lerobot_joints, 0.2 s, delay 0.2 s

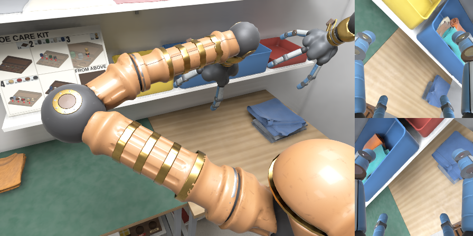R joints 70 106 -65 134 80 -77 -111, 636 -238 507, 67 7 -74, -74 -2 -67, 195, tips 0 -110 179, 110 0 179, 0 110 179, -110 0 179. L joints 57 106 -65 135 77 -87 -98, 627 163 506, 67 -3 -74, 74 1 67, 195, tips 0 110 179, 110 0 179, 0 -110 179, -110 0 179. Torso joints 342. Base. Camera -23 512 920, 72 -27 -64, -34 -94 1
{"right_j1.pos": 69.5, "right_j2.pos": 105.7, "right_j3.pos": -65.3, "right_j4.pos": 133.9, "right_j5.pos": 80.2, "right_j6.pos": -77.0, "right_j7.pos": -110.6, "right_grip.pos": 100, "right_thumb_x.pos": 0.0, "right_thumb_y.pos": -109.6, "right_thumb_z.pos": 178.8, "right_index_x.pos": 109.7, "right_index_y.pos": -0.2, "right_index_z.pos": 179.3, "right_middle_x.pos": 0.0, "right_middle_y.pos": 109.8, "right_middle_z.pos": 179.0, "right_ring_x.pos": -110.0, "right_ring_y.pos": -0.2, "right_ring_z.pos": 179.1, "left_j1.pos": 56.5, "left_j2.pos": 106.0, "left_j3.pos": -65.3, "left_j4.pos": 134.5, "left_j5.pos": 77.1, "left_j6.pos": -87.2, "left_j7.pos": -98.1, "left_grip.pos": 100, "left_thumb_x.pos": 0.0, "left_thumb_y.pos": 109.6, "left_thumb_z.pos": 179.0, "left_index_x.pos": 110.1, "left_index_y.pos": 0.0, "left_index_z.pos": 178.5, "left_middle_x.pos": 0.3, "left_middle_y.pos": -109.9, "left_middle_z.pos": 178.9, "left_ring_x.pos": -109.7, "left_ring_y.pos": 0.3, "left_ring_z.pos": 179.0, "t1.pos": 341.7, "forward.pos": 0.0, "left.pos": 0.0, "turn_left.pos": 0.0}

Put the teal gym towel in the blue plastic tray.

{"done": true}
